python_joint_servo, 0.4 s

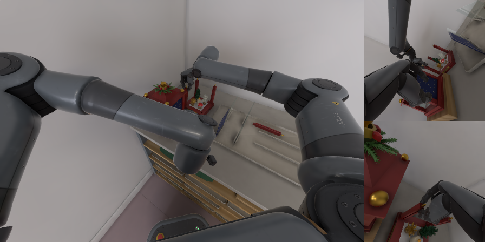R joints 76 59 -70 89 74 -51 21, 724 -156 149, 9 -3 -100, 87 48 6, 3, tips 17 34 124, 25 61 125, 6 45 63, -14 43 56. L joints 103 30 -86 123 -149 97 -98, 457 -85 146, 61 21 -76, -74 48 -46, 17, tips 17 -23 124, 25 -69 125, 6 -44 75, -13 -40 67. Torso joints 541. Base. Camera 129 -15 516, 68 -13 -72, -18 -98 0
right.servo_j([1.331, 1.025, -1.215, 1.545, 1.294, -0.892, 0.374])
right.gripper.move(0.003)
right.move_thumb(0.017, 0.034, 0.124)
right.move_index(0.025, 0.061, 0.125)
right.move_middle(0.006, 0.045, 0.063)
right.move_ring(-0.014, 0.043, 0.056)
left.servo_j([1.796, 0.529, -1.496, 2.142, -2.604, 1.686, -1.715])
left.gripper.move(0.017)
left.move_thumb(0.017, -0.023, 0.124)
left.move_index(0.025, -0.069, 0.125)
left.move_middle(0.006, -0.044, 0.075)
left.move_ring(-0.013, -0.040, 0.067)
torso.move(0.541)
base.move(0.000, 0.000, 0.000)

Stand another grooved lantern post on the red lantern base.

right.servo_j([1.327, 1.023, -1.217, 1.544, 1.290, -0.888, 0.376])
right.gripper.move(0.007)
right.move_thumb(0.017, 0.031, 0.124)
right.move_index(0.025, 0.063, 0.125)
right.move_ring(-0.013, 0.043, 0.056)
left.move_thumb(0.017, -0.023, 0.123)
left.move_ring(-0.013, -0.040, 0.066)
